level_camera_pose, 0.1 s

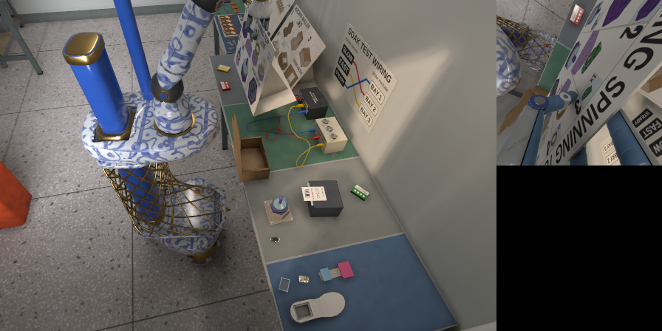R 66 640 1136, -1 100 1, 97 0 23, 0, tips 0 -12 145, 5 1 146, -4 1 146. Base. Camera 1808, 3 80 60, 100 -4 0
R517660534499600501597500523000t500500500i500500500m500500500 B500500500

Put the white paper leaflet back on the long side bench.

R521660521499600501597501523036t500524484i466483468m534482467
